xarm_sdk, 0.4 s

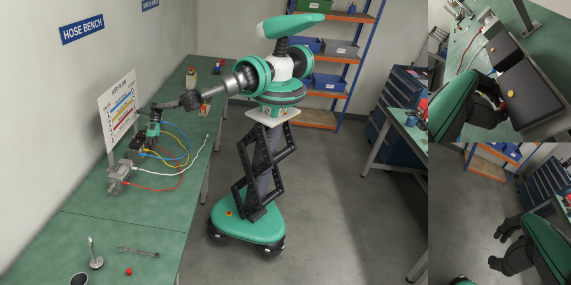R 335 -264 171, -1 0 -100, 4 -100 0, 32, tips 15 23 125, 24 70 125, 6 70 125, -10 40 66, -21 39 60. L 400 537 60, -1 -3 -100, 64 -77 2, 10, tips 14 -32 125, 23 -61 125, 6 -54 127, -10 -40 66, -21 -39 60. Base. Camera -774 1232 992, 58 -60 -56, -69 -72 6
right.set_servo_cartesian([335.3, -263.9, 171.4, 180.0, 0.4, 2.1])
right.set_gripper_position(283)
right.move_thumb(15.3, 23.4, 124.6)
right.move_index(23.9, 70.5, 125.1)
right.move_middle(6.3, 70.4, 124.9)
right.move_ring(-9.7, 40.0, 65.7)
right.move_little(-21.3, 39.4, 59.7)
left.set_servo_cartesian([400.2, 537.3, 59.8, 178.9, 1.5, 39.5])
left.set_gripper_position(92)
left.move_thumb(14.5, -32.1, 124.7)
left.move_index(23.4, -61.2, 125.3)
left.move_middle(6.3, -53.8, 126.9)
left.move_ring(-9.7, -40.2, 65.9)
left.move_little(-21.2, -39.0, 59.5)
base.move(0.0, 0.0, 0.0)

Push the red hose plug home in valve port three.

right.set_servo_cartesian([336.3, -263.7, 171.1, 180.0, 0.5, 2.1])
right.move_thumb(15.1, 22.9, 124.4)
right.move_index(23.9, 70.4, 125.1)
right.move_middle(6.3, 70.8, 124.9)
right.move_ring(-9.7, 39.9, 65.7)
right.move_little(-21.1, 39.4, 59.8)
left.set_servo_cartesian([413.6, 543.9, 61.7, 178.7, 1.1, 39.5])
left.set_gripper_position(0)
left.move_thumb(25.3, -89.2, 82.7)
left.move_index(18.1, -30.6, 108.9)
left.move_middle(2.4, -22.8, 102.7)
left.move_ring(-9.7, -40.2, 61.1)
left.move_little(-20.7, -39.0, 56.5)
base.move(-0.1, -0.2, 0.0)
